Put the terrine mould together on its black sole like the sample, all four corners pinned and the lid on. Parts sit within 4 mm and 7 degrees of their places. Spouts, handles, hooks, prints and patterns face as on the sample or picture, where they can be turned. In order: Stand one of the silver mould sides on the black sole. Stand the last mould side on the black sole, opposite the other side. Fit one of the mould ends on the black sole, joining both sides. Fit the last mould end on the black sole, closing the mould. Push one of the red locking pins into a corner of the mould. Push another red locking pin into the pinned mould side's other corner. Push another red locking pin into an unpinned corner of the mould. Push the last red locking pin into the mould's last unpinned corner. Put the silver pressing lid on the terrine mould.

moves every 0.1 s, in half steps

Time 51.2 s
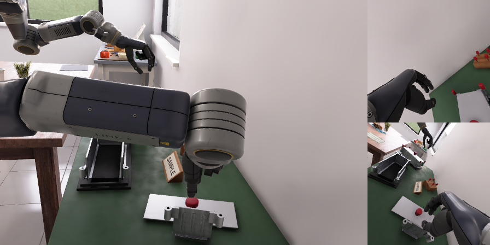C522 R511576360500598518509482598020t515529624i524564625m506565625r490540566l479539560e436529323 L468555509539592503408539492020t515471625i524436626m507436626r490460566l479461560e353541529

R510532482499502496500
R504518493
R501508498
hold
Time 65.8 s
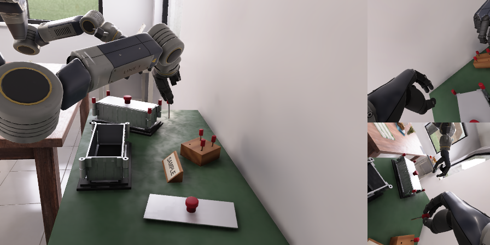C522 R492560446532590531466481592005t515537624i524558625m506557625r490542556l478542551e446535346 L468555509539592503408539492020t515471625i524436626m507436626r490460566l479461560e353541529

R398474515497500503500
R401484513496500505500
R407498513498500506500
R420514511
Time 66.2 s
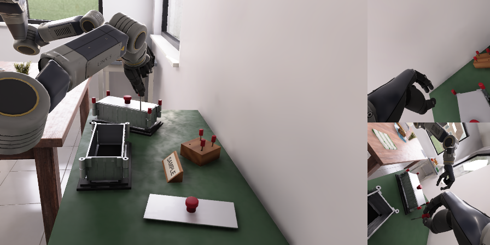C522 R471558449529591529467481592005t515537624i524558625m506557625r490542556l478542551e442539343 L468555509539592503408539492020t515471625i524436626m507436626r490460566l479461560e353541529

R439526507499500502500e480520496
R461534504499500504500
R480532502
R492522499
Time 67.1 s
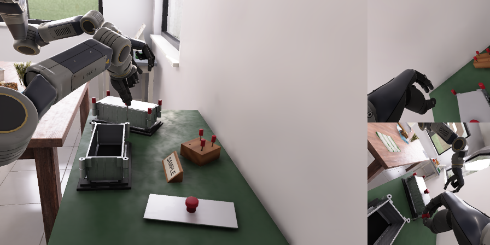C522 R464566450528592528467481593005t515537624i524558625m506557625r490542556l478542551e437544342 L468555509539592503408539492020t515471625i524436626m507436626r490460566l479461560e353541529

R500502500
R498506499
R499510497
R499514497498500499500
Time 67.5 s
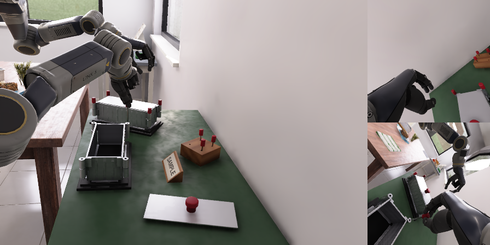C522 R464568450528592528467481593005t515537624i524558625m506557625r490542556l478542551e436545342 L468555509539592503408539492020t515471625i524436626m507436626r490460566l479461560e353541529

R499518497
R496520499
R497528497
R499534497
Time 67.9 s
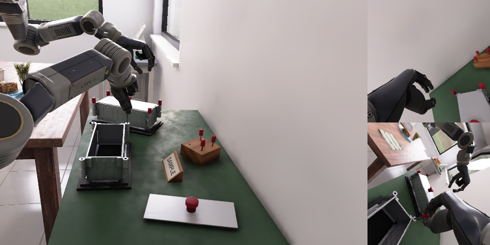C522 R464574450528592527467482593005t515537624i524558625m506557625r490542556l478542551e435546342 L468555509539592503408539492020t515471625i524436626m507436626r490460566l479461560e353541529

R501536498
R498534499
R498526499
R498516499
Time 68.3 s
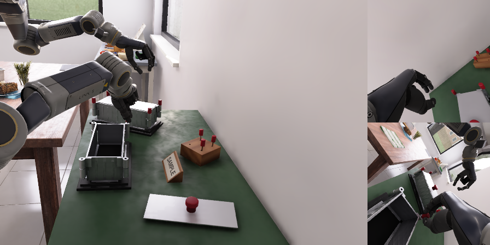C522 R464580450528592528467482593005t515537624i524558625m506557625r490542556l478542551e431549343 L468555509539592503408539492020t515471625i524436626m507436626r490460566l479461560e353541529

hold
hold
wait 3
R497498497
hold
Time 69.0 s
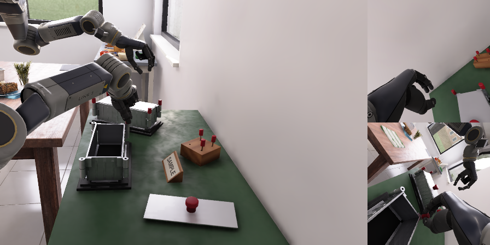C522 R464581450528592527467482593005t515537624i524558625m506557625r490542556l478542551e431550343 L468555509539592503408539492020t515471625i524436626m507436626r490460566l479461560e353541529

hold
hold
R499500497t500506498i499496499m500498499
Rt500499500i500499500m500499500
Rt500498500i500501500m500502500
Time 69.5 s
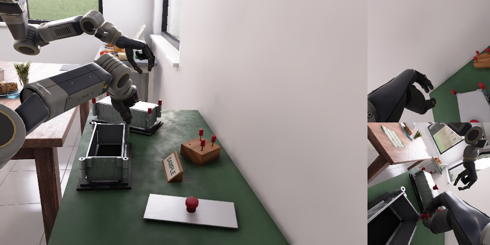C522 R464581450528592527467482593006t515536624i524558626m506557625r490542556l478542551e431550343 L468555509539592503408539492020t515471625i524436626m507436626r490460566l479461560e353541529

R499496497t500498500i500503500m500503500
R499492497t500497500i500504500m500504500
R498484499t500501500i500500499m500500499e509490497
R501470498500502500500t500494500i500504500m500505500r500499502l500499502e516484497
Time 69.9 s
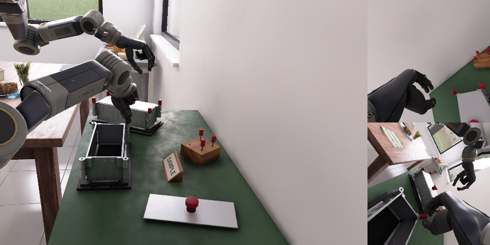C522 R464579450528592527467482593012t515534624i524561625m506561625r490542556l478542551e432549342 L468555509539592503408539492020t515471625i524436626m507436626r490460566l479461560e353541529

R508456496502504501500t500496500m500504500r500499503l500499503e520482498
R522444492503506499500t500494500i500505500m500505501r500499507l501498506
R538438487501508498500l501499504
R559446482501510498500l500500502
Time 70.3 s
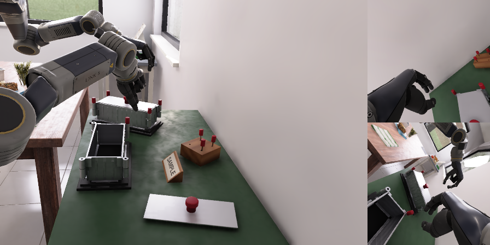C522 R469568448529592527471482594022t515528624i524565625m506565625r490541562l478540556e437544342 L468555509539592503408539492020t515471625i524436626m507436626r490460566l479461560e353541529

R577458477501514496500r500499503l500500502
R587472474501514496500r500500502
R592486472503514497500r500500502e519478500
R594500470503514497500r500500502l501500501e516482501
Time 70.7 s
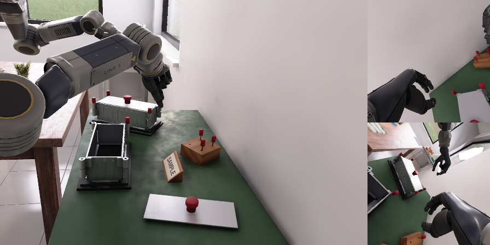C522 R488562443534591525481481596023t515528624i524566625m506565625r490540565l478540558e441539341 L468555509539592503408539492020t515471625i524436626m507436626r490460566l479461560e353541529

R594508470501514496500
R592518472501514496500
R587528474501514496500l500499501
R578542475499512496500
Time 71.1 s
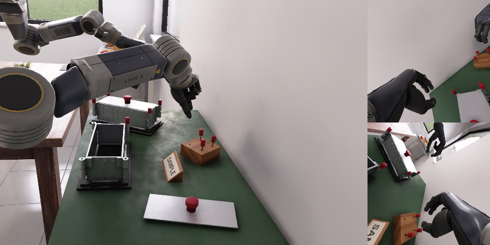C522 R511567437538590521491481598023t515528624i524566625m506565625r490540566l478539559e444537344 L468555509539592503408539492020t515471625i524436626m507436626r490460566l479461560e353541529

R566550480500512494500
R547552484501510496500e501508517
R529548489501508496500e499508515
R515534494501506498500
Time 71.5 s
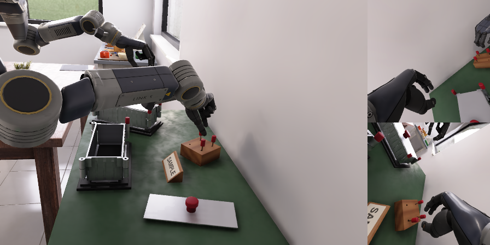C522 R520577434542589519497480598023t515528624i524566625m506565625r490540566l478539559e445539348 L468555509539592503408539492020t515471625i524436626m507436626r490460566l479461560e353541529

R503520497
R499508497
hold
R498498499
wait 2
